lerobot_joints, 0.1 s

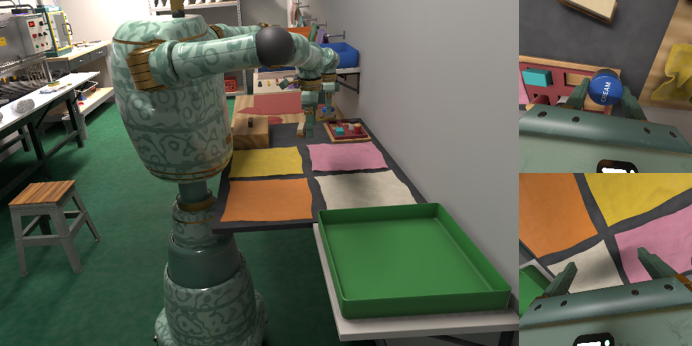R joints 102 7 -107 93 -108 88 -122, 411 19 170, 0 0 -100, 0 100 0, 110. L joints 89 69 -107 78 117 -81 38, 447 510 82, 0 -1 -100, -11 99 -1, 55. Torso joints 434. Base. Camera 503 -1197 583, -19 89 -42, 98 18 -7
{"right_j1.pos": 101.7, "right_j2.pos": 7.4, "right_j3.pos": -106.5, "right_j4.pos": 93.5, "right_j5.pos": -108.2, "right_j6.pos": 88.4, "right_j7.pos": -122.2, "right_grip.pos": 100, "left_j1.pos": 88.6, "left_j2.pos": 69.1, "left_j3.pos": -107.3, "left_j4.pos": 78.2, "left_j5.pos": 116.6, "left_j6.pos": -81.0, "left_j7.pos": 38.1, "left_grip.pos": 50, "t1.pos": 434.2, "forward.pos": 0.0, "left.pos": 0.0, "turn_left.pos": 0.0}

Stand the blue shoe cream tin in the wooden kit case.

{"right_j1.pos": 101.7, "right_j2.pos": 7.5, "right_j3.pos": -106.5, "right_j4.pos": 93.5, "right_j5.pos": -108.2, "right_j6.pos": 88.3, "right_j7.pos": -122.2, "right_grip.pos": 100, "left_j1.pos": 86.9, "left_j2.pos": 59.9, "left_j3.pos": -105.4, "left_j4.pos": 64.1, "left_j5.pos": 120.4, "left_j6.pos": -82.5, "left_j7.pos": 36.0, "left_grip.pos": 46, "t1.pos": 434.3, "forward.pos": 0.1, "left.pos": 0.0, "turn_left.pos": 0.0}
